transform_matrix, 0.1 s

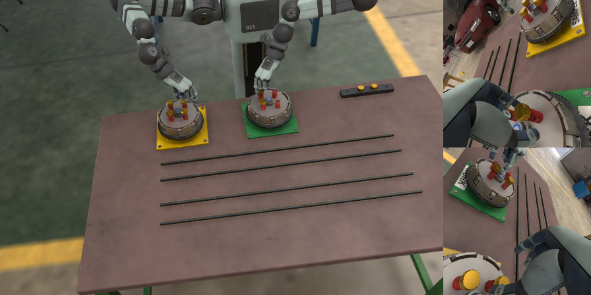R 434 -306 157, -1 0 -100, 50 87 0, 35, tips 12 6 105, 12 72 106, 5 36 62, -9 34 55. L 393 -33 124, 0 1 -100, -69 72 0, 22, tips 13 -18 104, 11 -68 106, 5 -36 62, -8 -34 55. Base. Camera 1397 -192 1052, -63 -1 -78, 9 99 -9
right matrix: -0.868 0.496 -0.008 0.434 0.496 0.868 0.001 -0.306 0.007 -0.003 -1.000 0.157; gripper: 0.035; thumb: 0.012 0.006 0.105; index: 0.012 0.072 0.106; middle: 0.005 0.036 0.062; ring: -0.009 0.034 0.055
left matrix: -0.720 -0.694 0.000 0.393 -0.694 0.720 0.006 -0.033 -0.004 0.005 -1.000 0.124; gripper: 0.022; thumb: 0.013 -0.018 0.104; index: 0.011 -0.068 0.106; middle: 0.005 -0.036 0.062; ring: -0.008 -0.034 0.055
base: 0.000 0.000 0.000

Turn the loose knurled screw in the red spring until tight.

right matrix: -0.868 0.496 -0.008 0.434 0.496 0.868 -0.001 -0.305 0.006 -0.005 -1.000 0.158; gripper: 0.036; middle: 0.005 0.036 0.061; ring: -0.009 0.034 0.054
left matrix: -0.723 -0.691 -0.005 0.375 -0.691 0.723 0.006 -0.030 -0.001 0.008 -1.000 0.124; gripper: 0.018; thumb: 0.013 -0.017 0.105; index: 0.013 -0.058 0.105; ring: -0.008 -0.034 0.056
